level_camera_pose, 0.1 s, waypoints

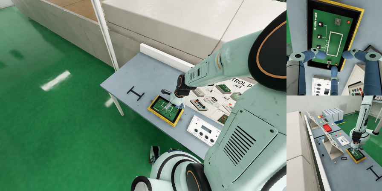R 198 608 283, -4 100 -2, 82 4 58, 45, tips 0 -30 133, 27 16 133, -26 15 133. Base. Camera 1520, 0 86 51, 100 0 0
R549652321496600498582504558045t500500500i500500500m500500500 B500500500

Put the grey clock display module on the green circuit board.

R549647321499600499579501561044t500501500
